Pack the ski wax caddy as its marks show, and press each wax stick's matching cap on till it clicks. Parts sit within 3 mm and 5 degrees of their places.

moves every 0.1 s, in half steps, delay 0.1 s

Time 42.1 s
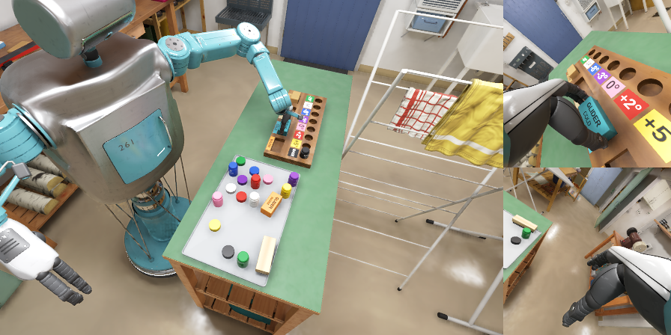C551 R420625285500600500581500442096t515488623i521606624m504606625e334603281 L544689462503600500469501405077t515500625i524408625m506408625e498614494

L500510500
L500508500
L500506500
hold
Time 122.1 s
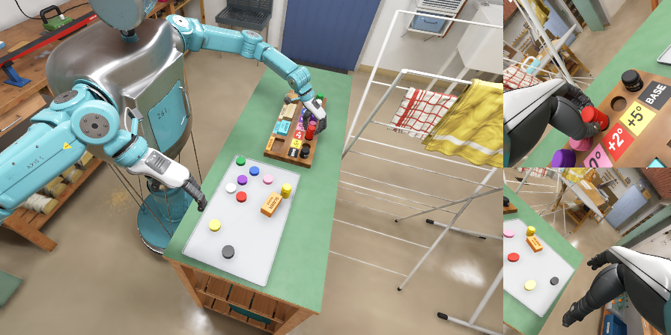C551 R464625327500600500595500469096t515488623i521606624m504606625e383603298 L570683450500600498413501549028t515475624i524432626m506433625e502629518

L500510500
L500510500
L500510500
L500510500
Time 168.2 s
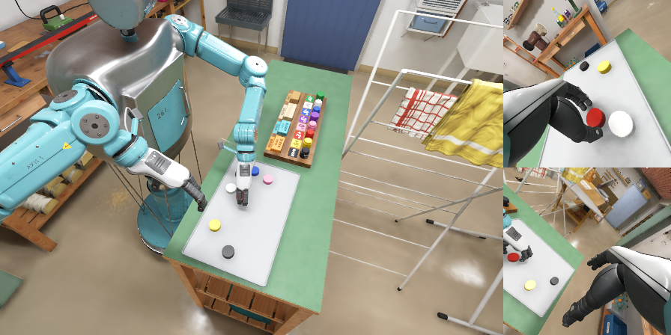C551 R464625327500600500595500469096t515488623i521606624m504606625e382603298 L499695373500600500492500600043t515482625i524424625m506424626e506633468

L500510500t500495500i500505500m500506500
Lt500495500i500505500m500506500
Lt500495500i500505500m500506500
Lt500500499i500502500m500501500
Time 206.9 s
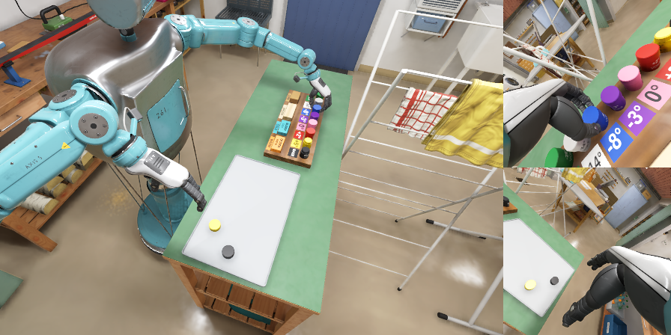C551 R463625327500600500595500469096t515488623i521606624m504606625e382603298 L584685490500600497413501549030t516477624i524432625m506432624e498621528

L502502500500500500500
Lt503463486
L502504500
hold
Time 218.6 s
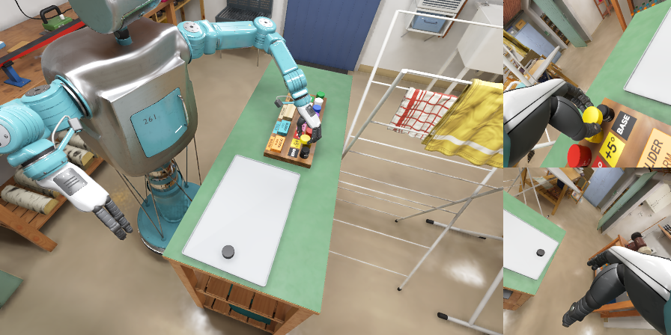C551 R429625313500600500582500442096t515488623i521606624m504606625e343603310 L562676431500600499426501567030t515477624i523431625m506431625e514615513

L519520519500496500500
Lt503470490i498516496m500514495
Lt503474492i499514496m500512496
hold
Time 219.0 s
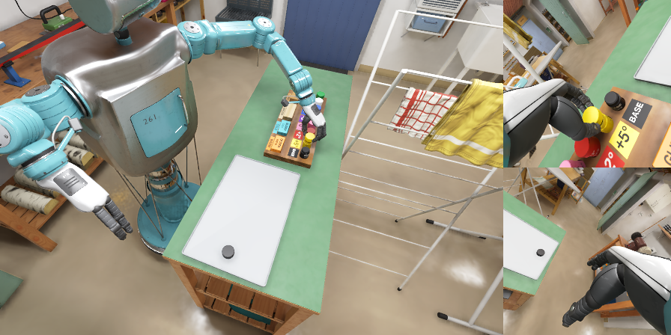C551 R429625313500600500582500442096t515488623i521606624m504606625e343603310 L567680436500600500424500565030t515477624i524431625m506431625e514615514

Li498514496
hold
L498504501
L498506501
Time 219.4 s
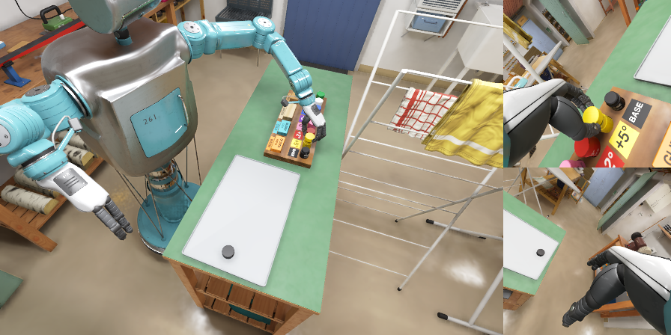C551 R429625313500600500582500442096t515488623i521606624m504606625e343603310 L567680436500600500424500565031t515477624i524431625m507431625e514615514

L499508503498500501500
L501506502
L501508502
L500510500
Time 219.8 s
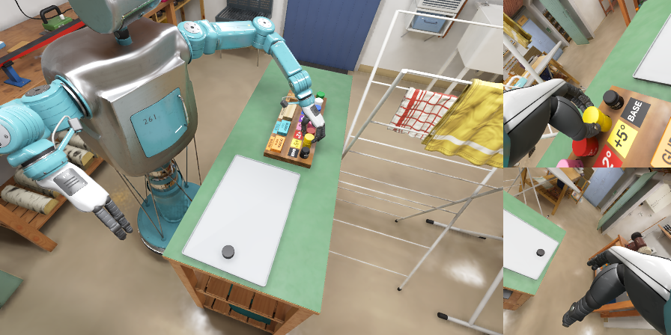C551 R429625313500600500582500442096t515488623i521606624m504606625e343603310 L566681437500600499424501565031t515477624i524431625m507431625e513616515

L499512498
L500512500
L500512500
L500510500
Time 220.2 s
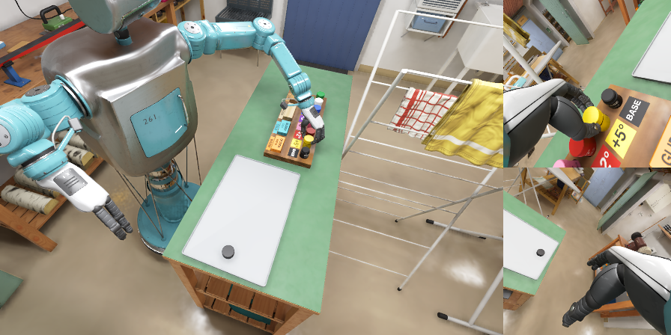C551 R429625313500600500582500442096t515488623i521606624m504606625e343603310 L566684437500600499424501565031t515477624i524431625m507431625e514617514

L500510500
L500514500t503472491i498515496m499513495
L500518500t503469489i498517495m499515494
L501522502t504465487i498518494m499516493
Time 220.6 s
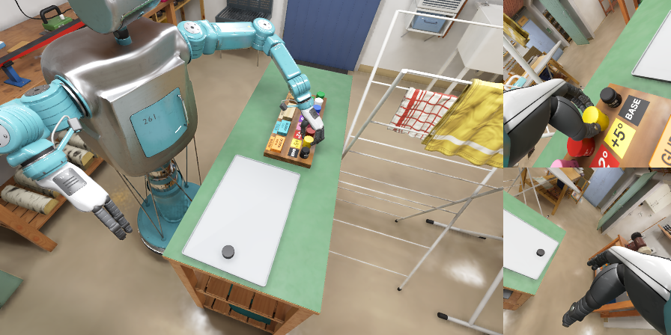C551 R429625313500600500582500442096t515488623i521606624m504606625e343603310 L566684436500600498424501565031t515477624i524431625m507431625e514617514

L501526502t504464486i497519494m499517493
L501526502t504463486m499516494
L501502502
hold
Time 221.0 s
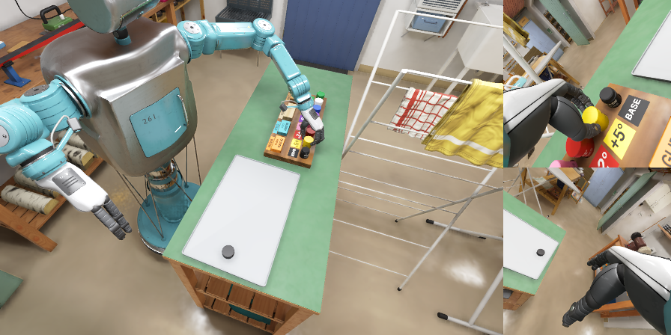C551 R429625313500600500582500442096t515488623i521606624m504606625e343603310 L566685436501600498424502565030t515477624i523432625m506432624e514617514

hold
hold
hold
L500504500
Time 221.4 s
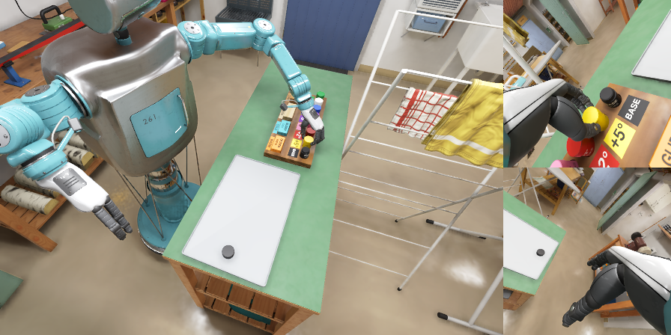C551 R429625313500600500582500442096t515488623i521606624m504606625e343603310 L566685436500600499424501565031t515477624i523432625m506431624e514617514

Lt502479494i499510497m500509497
L498502501t500498500i500501500m500501500
Lt500501500i500499500m500499500
Lt500501500i500499500m500499500
Lt500501500i500498500m500498500
Lt500502500i500498500m500498500
Lt500506500i500494500m500493500
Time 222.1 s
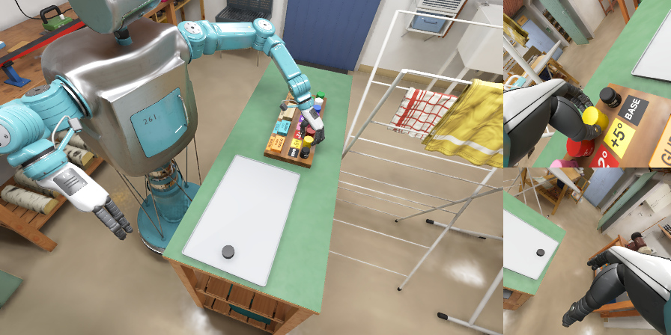C551 R429625313500600500582500442096t515488623i521606624m504606625e343603310 L566685436500600499424501565036t515480624i523429625m506429625e514617514

Lt500504500
Lm501496500
Lt501500500m501500500
L499492498t500501500i500498500m500499500
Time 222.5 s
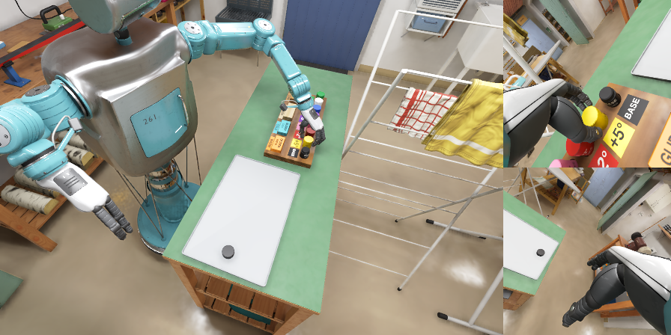C551 R429625313500600500582500442096t515488623i521606624m504606625e343603310 L566685437500600499424501565046t515484624i523424625m506423625e514617514

L496478495
L487466479t500501500
L470460453500502500500
L454464431500504500500
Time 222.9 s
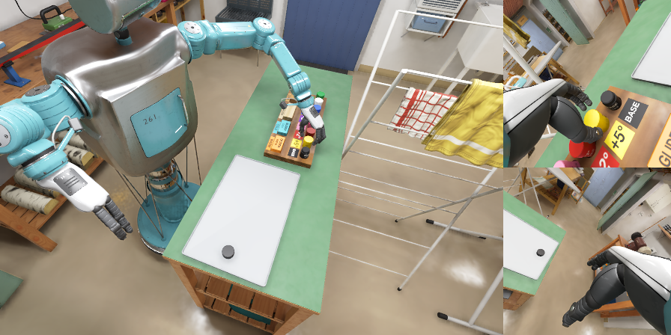C551 R429625313500600500582500442096t515488623i521606624m504606625e343603310 L564680434500600499424501565048t515485624i523422625m506422625e514616513

L445476415500506500500
L440488408
L438496407501504502500e529510434
L438500407503506501500
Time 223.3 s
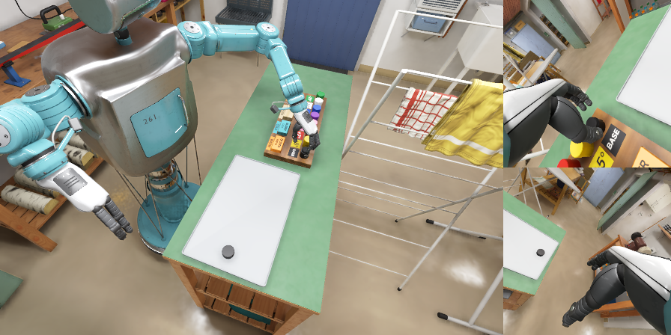C551 R429625313500600500582500442096t515488623i521606624m504606625e343603310 L554675418500600499426501567048t515485624i523422625m506422625e518618506

L438500407502506499500
L438502407500506500500
L438500407
L438500409500504500500e510512410
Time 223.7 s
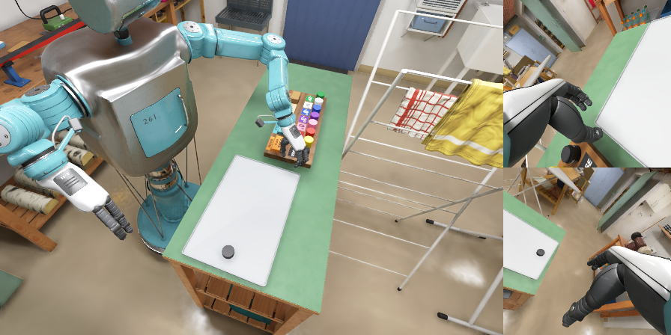C551 R429625313500600500582500442096t515488623i521606624m504606625e343603310 L541675398500600500429500570048t515485624i523422625m506422625e523621489

L438500407500504500500e505508406
L440500406500504500500e498510404
L438500407499504498500e491510402
L438500409499504498500e484508402
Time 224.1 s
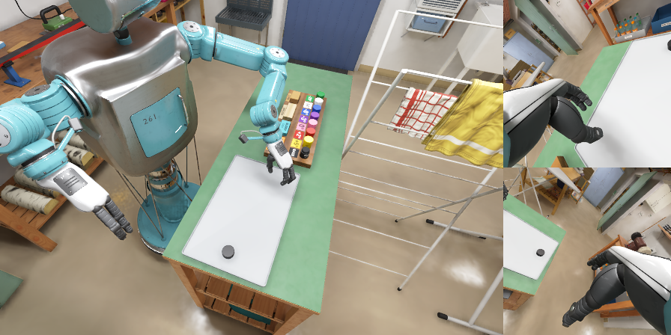C551 R429625313500600500582500442096t515488623i521606624m504606625e343602310 L528675379499600500431500572048t515485624i523422625m506422625e524624469

L438500407500504500500e476508403
L438500407500504500500e470506403
L438500407498504501500e462504405
L438500409498504501500e457502407
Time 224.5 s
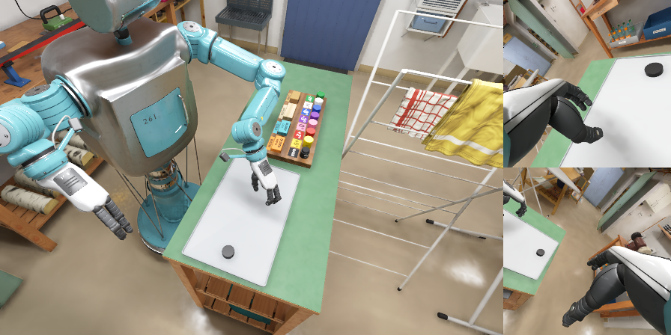C551 R429625313500600500582500442096t515488623i521606624m504606625e343603310 L513676357500600500433500574048t515485624i523422625m506422625e517625443

L438500409500504500500e449500409
L438504409499504498500e439500411
L438510409499504498500e430502416
L442524414498504501500e426506423
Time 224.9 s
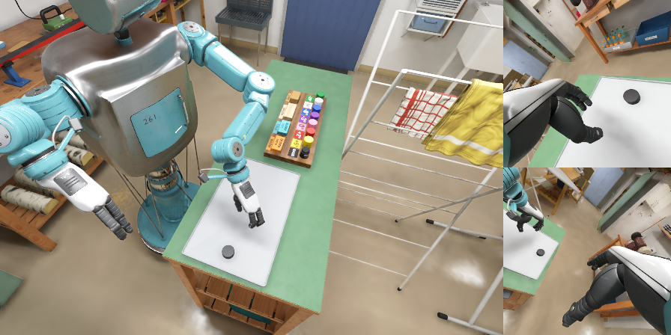C551 R429625313500600500582500442096t515488623i521606624m504606625e343603310 L502676339500600500435499576048t515485624i523422625m506422625e508625428

L450542424498504501500
L465550444497504499500
L480548471499504498500
L494536489
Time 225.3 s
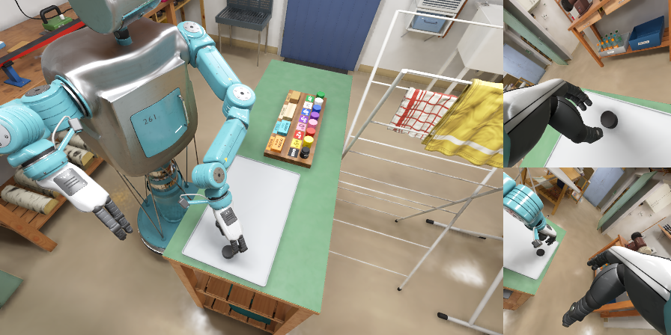C551 R429625313500600500582500442096t515488623i521606624m504606625e343603310 L490684323500600500437500578048t515485624i523422625m506422625e491628413

L499518498498502501500
hold
hold
hold
